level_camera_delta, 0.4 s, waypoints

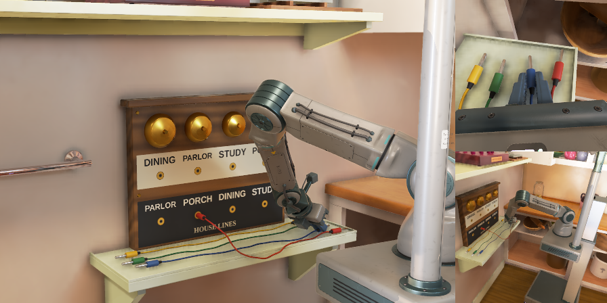R 269 536 1820, 51 62 60, 76 0 -65, 13. Base. Camera 551, 0 17 99, 100 0 0

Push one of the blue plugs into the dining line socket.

R499471494500487500487 B501500500
